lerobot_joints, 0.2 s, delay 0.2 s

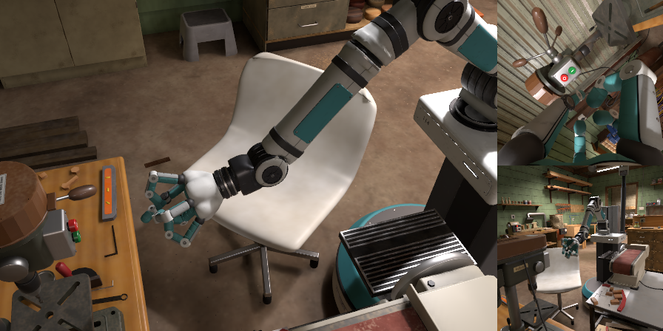R joints -9 44 91 14 -29 -97, 882 98 918, 96 3 -28, -1 100 5, 20, tips 0 0 146, 26 -9 108, 16 22 108, -16 22 108, -26 -8 108. Torso joints 557. Camera 857 696 1616, -20 -68 -70, -96 28 0
{"j1.pos": -8.8, "j2.pos": 44.1, "j3.pos": 91.0, "j4.pos": 14.4, "j5.pos": -29.4, "j6.pos": -97.3, "grip.pos": 13, "thumb_x.pos": 0.0, "thumb_y.pos": 0.5, "thumb_z.pos": 146.4, "index_x.pos": 25.7, "index_y.pos": -8.6, "index_z.pos": 108.0, "middle_x.pos": 15.8, "middle_y.pos": 21.8, "middle_z.pos": 108.3, "ring_x.pos": -16.0, "ring_y.pos": 21.9, "ring_z.pos": 108.3, "little_x.pos": -25.8, "little_y.pos": -8.2, "little_z.pos": 108.3, "t1.pos": 557.3}

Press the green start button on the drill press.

{"j1.pos": -8.5, "j2.pos": 52.0, "j3.pos": 82.5, "j4.pos": 14.9, "j5.pos": -35.2, "j6.pos": -100.5, "grip.pos": 13, "thumb_x.pos": 0.0, "thumb_y.pos": 0.3, "thumb_z.pos": 146.5, "index_x.pos": 25.8, "index_y.pos": -8.7, "index_z.pos": 107.9, "middle_x.pos": 15.8, "middle_y.pos": 21.9, "middle_z.pos": 108.2, "ring_x.pos": -15.7, "ring_y.pos": 21.4, "ring_z.pos": 108.5, "little_x.pos": -25.9, "little_y.pos": -8.2, "little_z.pos": 108.3, "t1.pos": 557.4}
